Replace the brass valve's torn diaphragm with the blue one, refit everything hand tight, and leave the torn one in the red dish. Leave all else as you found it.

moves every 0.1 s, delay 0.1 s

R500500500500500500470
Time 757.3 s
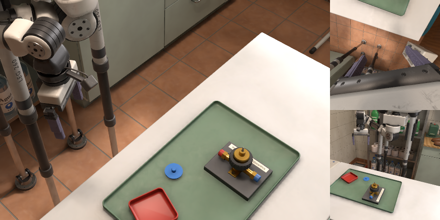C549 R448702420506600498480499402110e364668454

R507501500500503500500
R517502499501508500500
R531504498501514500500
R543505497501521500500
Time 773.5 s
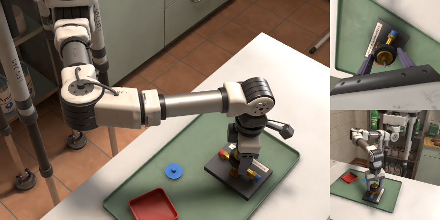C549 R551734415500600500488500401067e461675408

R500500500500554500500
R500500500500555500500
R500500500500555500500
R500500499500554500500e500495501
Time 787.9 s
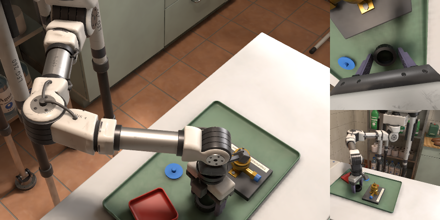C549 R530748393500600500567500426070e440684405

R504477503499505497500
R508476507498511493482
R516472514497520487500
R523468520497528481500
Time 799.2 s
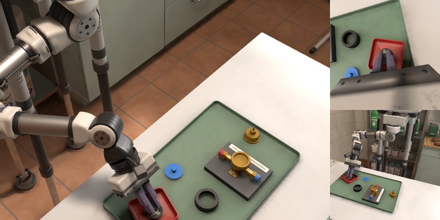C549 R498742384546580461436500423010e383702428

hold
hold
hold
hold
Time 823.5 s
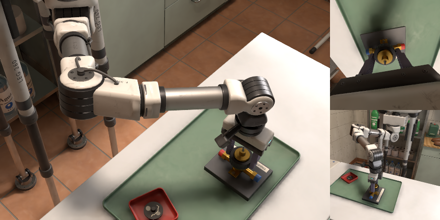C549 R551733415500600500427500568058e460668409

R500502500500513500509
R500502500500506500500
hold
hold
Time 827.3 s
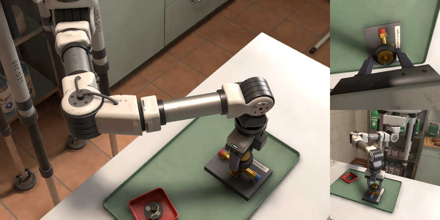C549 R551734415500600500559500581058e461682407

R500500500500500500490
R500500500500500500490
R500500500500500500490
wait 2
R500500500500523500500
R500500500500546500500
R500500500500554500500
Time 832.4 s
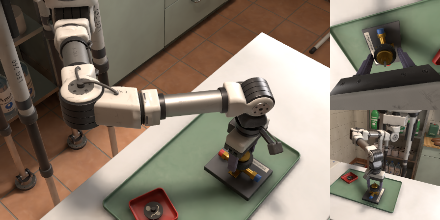C549 R551734415500600500443500418067e460675408

R500500500500445500500
R500500500500445500500
R500500500500445500500
R500500500500445500500e500509499
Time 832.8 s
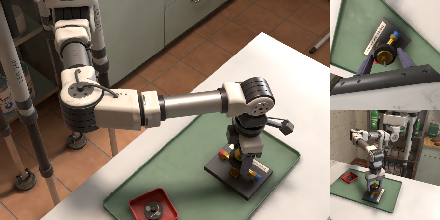C549 R551734415500600500522500402067e460677407

R500500500500445500500
R500501500500445500500
R500500500500445500500
R500500500500445500500
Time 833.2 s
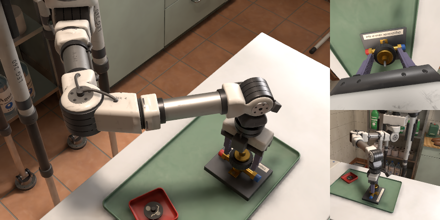C549 R551734415500600500587500450067e460680407

R500500500500445500500
R500500500500445500500
R500500500500445500500
R500500500499448500500
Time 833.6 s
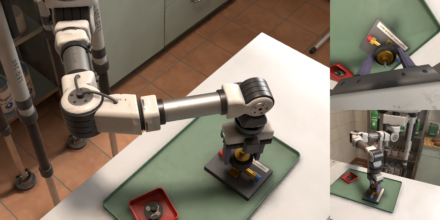C549 R551734415500600500596499530067e460681407

R500500500499461500500
R500500500500476501460
R500500500500488501460
R500500500500494500460
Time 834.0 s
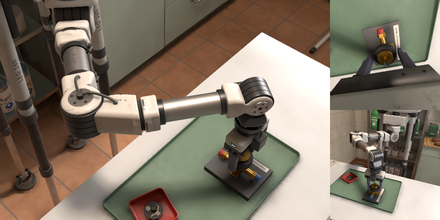C549 R551734415500600500563500578067e461682407

R500500500500498500460
R500500500500500500490
R500500500500500500490
R500500500500500500490
hold
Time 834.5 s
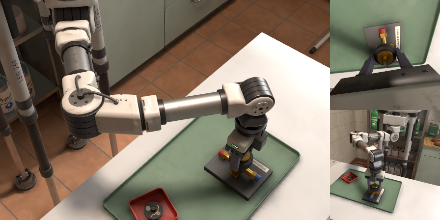C549 R551734415500600500559500581057e461682407

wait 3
R500500500500523500500
R500500500500546500500
R500500500500555499500e500500500
R500500500500555499500
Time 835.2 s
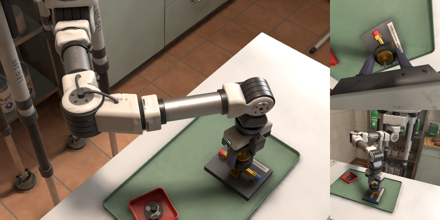C549 R551734415500600500587500549057e461681407

R500500500500555499500
R500500500500555499500
R500500500500555499500
R500500500500555499500
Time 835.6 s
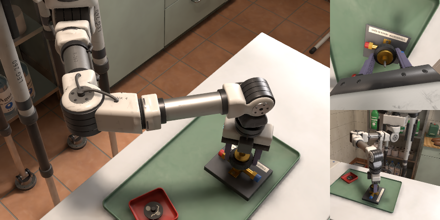C549 R551734415500600500595500469057e461680407

R500500500499555499500
R500500500499555500500
R500500500499555500500e500499500
R500500500499555500500
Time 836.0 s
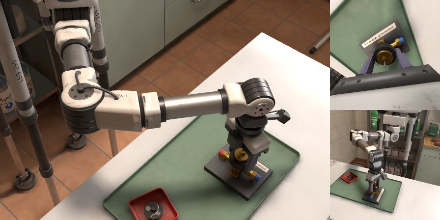C549 R551734415499600500542501409057e461678407

R500500500499555500500
R500500500499555500500
R500500500499555500500
R500500500499555500500
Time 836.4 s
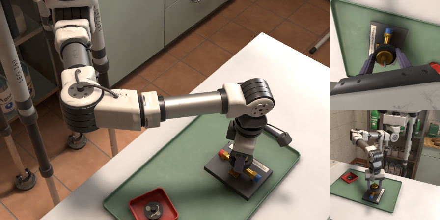C549 R551734415500600501462501407057e460677407

R500500500499555500500
R500500500499555500500
R500500500499556501500
R500500500500556501500
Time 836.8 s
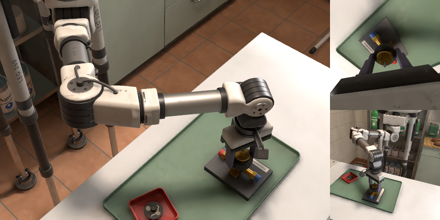C549 R551734415500600500406500465057e460674408

R500500500500555501500e501496501
R500500500500555500500
R500500500500555500500
R500500500500552500500
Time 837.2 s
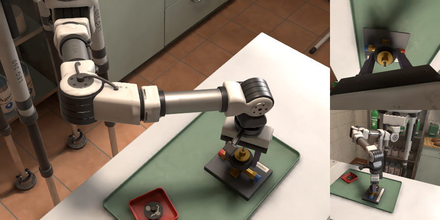C549 R551735415500600500411500545057e460672408

R500500500500539500500
R500500500500525500510
R500499500500513500500
R500499500500505500500
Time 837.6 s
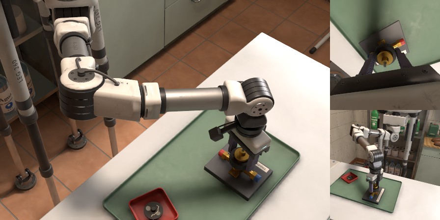C549 R551735415500600500445500583058e460669409

R500500500500502500500
hold
hold
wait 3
R500500500500477500500
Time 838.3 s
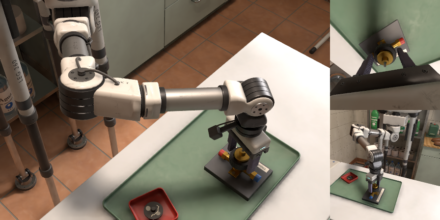C549 R551735415500600500447500585067e460669409

R500500500500454500500
R500500500500445500500
R500500500500445500500
R500500500500445501500
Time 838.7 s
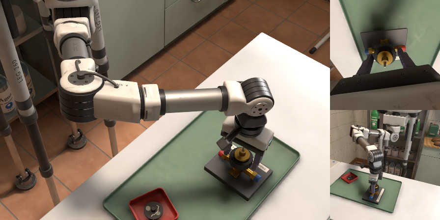C549 R551734415500600500411500545067e460671408

R500500500500445501500
R500500500500445500500e499511498
R500500499500445500500
R500500500500445500500
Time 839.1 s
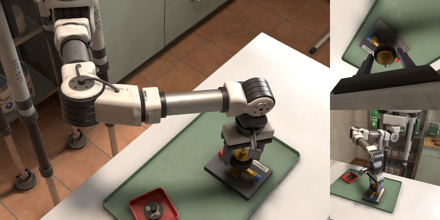C549 R551734415500600500406500466067e461674408

R500500500500444500500
R500500500500444500500
R500500500500445500500
R500500500500445500500
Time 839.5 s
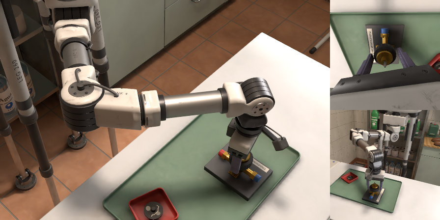C549 R551734415500600500462500407067e460677407

R500500500500445500500
R500500500500445500500
R500501500500445500500
R500501500500445500500
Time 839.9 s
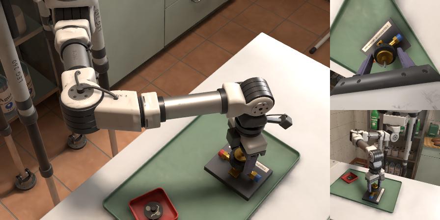C549 R551734415500600500542500409067e460678407

R500500500500445501500
R500500500500445501500
R500500500500445500500
R500500500500445500500
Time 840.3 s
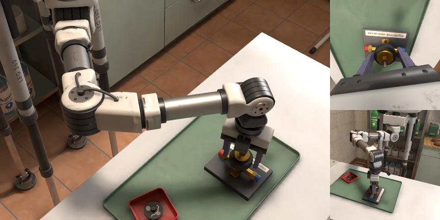C549 R551735415500600500595500469067e461680407

R500500500500445500500e500508499
R501500500500444500500
R500500500500447500500
R500500500500461500500
